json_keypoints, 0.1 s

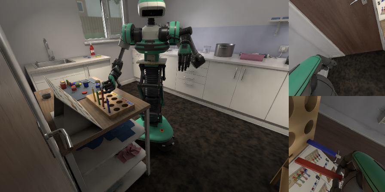R 628 -203 1006, 81 -54 -25, 55 83 -1, 3, tips 18 33 106, 19 58 108, 7 45 63, -10 43 56, -22 42 51. L 420 266 1128, 0 0 -100, -100 0 0, 96, tips 15 12 123, 21 -106 124, 4 -106 125, -13 -107 122, -28 -104 102. Base. Camera 1271 239 1347, -86 -22 -46, -23 97 -3
{"right": {"points": [531.7, -137.9, 1035.9, 622.0, -212.2, 1006.5, 634.9, -192.8, 1006.4], "thumb": [18.0, 33.2, 106.3], "index": [18.8, 57.8, 108.1], "middle": [6.5, 45.2, 63.1], "ring": [-10.1, 43.2, 56.2], "little": [-21.9, 41.9, 51.0]}, "left": {"points": [420.1, 266.7, 1247.8, 362.0, 266.4, 1127.9, 478.0, 266.4, 1127.8], "thumb": [15.0, 12.0, 123.1], "index": [21.1, -105.7, 124.2], "middle": [4.0, -106.2, 125.3], "ring": [-12.6, -106.9, 121.5], "little": [-28.2, -104.4, 102.2]}, "base": [0.0, 0.0, 0.000]}

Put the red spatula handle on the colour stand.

{"right": {"points": [534.4, -141.5, 1031.7, 626.1, -213.8, 1002.2, 637.0, -197.1, 1002.1], "thumb": [18.0, 35.7, 104.8], "index": [19.8, 51.8, 105.1], "middle": [6.5, 45.0, 63.9], "ring": [-10.2, 43.4, 56.0], "little": [-21.6, 41.9, 50.9]}, "left": {"points": [419.8, 267.3, 1248.1, 361.7, 266.9, 1128.1, 477.7, 266.8, 1128.0]}, "base": [0.0, -0.1, 0.000]}
